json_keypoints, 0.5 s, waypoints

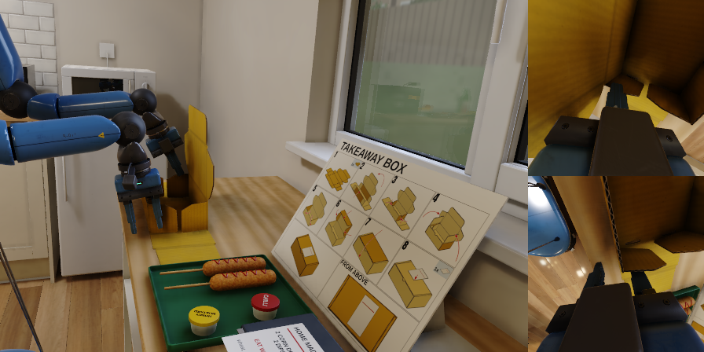R 474 -158 37, 17 -1 -99, 98 -3 17, 47. L 599 124 87, 46 -1 -89, -89 3 -46, 0. Base. Camera 373 -1096 417, 37 89 -26, 93 -36 7
{"right": {"points": [453.5, -157.1, 155.4, 441.2, -156.9, 31.5, 506.7, -159.1, 42.8]}, "left": {"points": [543.8, 125.0, 193.1, 590.0, 124.4, 81.9, 607.7, 123.9, 91.1]}, "base": [0.0, 0.0, 0.000]}

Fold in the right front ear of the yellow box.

{"right": {"points": [472.2, -107.3, 161.3, 475.0, -107.3, 40.0, 510.2, -108.3, 46.1]}, "left": {"points": [544.2, 125.5, 179.0, 587.2, 124.4, 66.6, 605.2, 123.9, 75.2]}, "base": [0.0, 0.1, 0.000]}
